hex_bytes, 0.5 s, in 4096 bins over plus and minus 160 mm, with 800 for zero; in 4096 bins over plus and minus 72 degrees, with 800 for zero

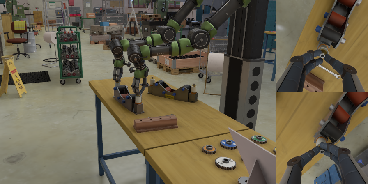R -132 471 1748, -9 100 -2, -36 -6 -93, 1, tips 0 -13 145, 12 2 144, -12 10 146. L 6 470 1469, -10 99 0, 69 7 72, 2, tips 0 13 145, 12 -10 146, -12 -4 145. Base. Camera 595, 0 30 95, 100 0 0

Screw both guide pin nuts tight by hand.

7D48358017FE7FCE6AFFF8008008008007F37FB80080080081F7CA80B800807E26FFF80080080080080E7FA8008117F3800800800
